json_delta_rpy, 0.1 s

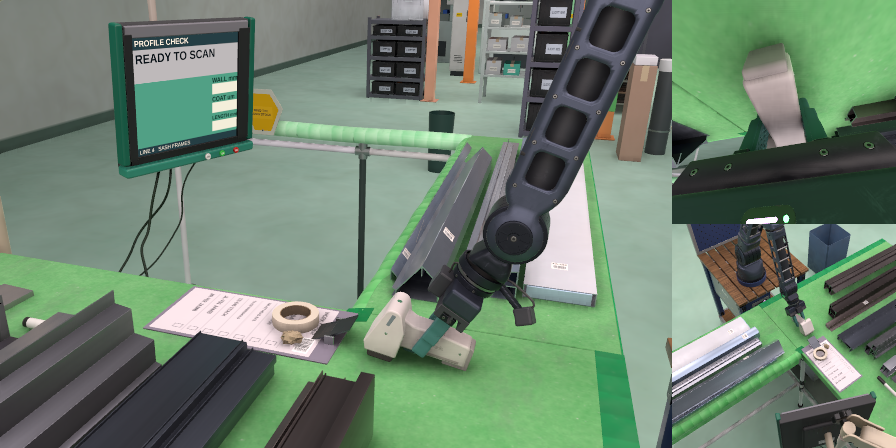R 673 -72 34, 51 1 -86, -1 100 0, 38. Camera 541 734 526, 30 -88 -36, -95 -32 0

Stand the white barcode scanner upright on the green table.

{"arm": {"grip": 0.60}}
